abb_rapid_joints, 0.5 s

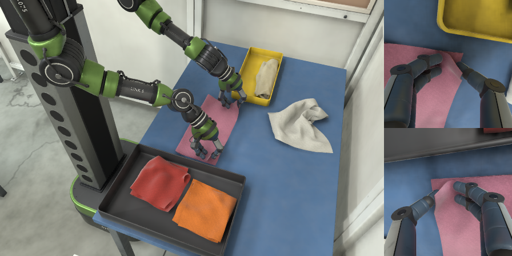R joints -26 0 68 -47 -31 -121, 502 -83 24, 18 -6 -98, -98 1 -18, 17, tips 0 -18 145, 12 17 147, -12 17 147. L joints -10 -3 72 -36 -25 -138, 507 189 24, 17 7 -98, 98 11 17, 18, tips 0 18 145, 12 -17 146, -12 -17 147. Torso joints 823. Base. Camera 687 -691 892, -25 61 -75, 93 38 0
T_ROB_R: MoveAbsJ [-25.8,0.5,68.4,-47.2,-31.3,-121.3], vmax, fine, tool0;
T_ROB_R: g_MoveTo 17.4;
T_ROB_R: Set_thumb [0.0,-17.7,145.3];
T_ROB_R: Set_index [11.5,16.5,146.8];
T_ROB_R: Set_middle [-11.5,17.0,146.6];
T_ROB_L: MoveAbsJ [-9.8,-3.2,72.5,-36.1,-25.0,-137.8], vmax, fine, tool0;
T_ROB_L: g_MoveTo 18.3;
T_ROB_L: Set_thumb [0.0,18.5,145.3];
T_ROB_L: Set_index [11.5,-17.1,146.2];
T_ROB_L: Set_middle [-11.5,-16.7,146.8];
Set_torso [822.8];
Set_base [0.0,0.0,0.0];

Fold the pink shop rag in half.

T_ROB_R: MoveAbsJ [-25.8,0.9,67.3,-51.3,-30.0,-117.6], vmax, fine, tool0;
T_ROB_R: g_MoveTo 49.4;
T_ROB_R: Set_thumb [0.0,-32.9,145.2];
T_ROB_R: Set_index [11.5,33.7,146.7];
T_ROB_R: Set_middle [-11.5,34.2,146.3];
T_ROB_L: MoveAbsJ [-10.3,-3.0,71.6,-42.2,-24.0,-131.8], vmax, fine, tool0;
T_ROB_L: g_MoveTo 49.6;
T_ROB_L: Set_thumb [0.0,33.8,145.3];
T_ROB_L: Set_index [11.5,-32.5,146.2];
T_ROB_L: Set_middle [-11.5,-34.1,146.4];
Set_base [0.1,0.1,0.0];
